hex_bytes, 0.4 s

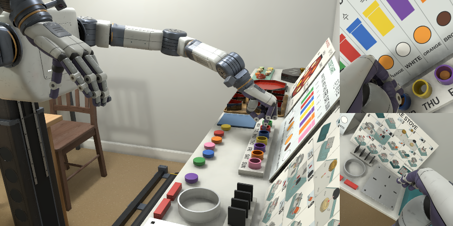R -180 157 577, 0 100 0, 92 0 -38, 96, tips 15 -12 123, 21 106 124, 4 106 125, -13 107 122, -28 104 102. L 285 394 956, 6 100 -3, -92 6 38, 0, tips 21 -44 80, 17 -48 125, 6 -44 74, -10 -40 66, -22 -39 59. Base. Camera 459, -2 33 94, 100 5 0

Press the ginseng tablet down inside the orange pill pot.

80080080080080080000080080080080080080080080080080080080080080080099383F94B9A77F67FEFFF800800800800800800800800800800800800800800800800800800
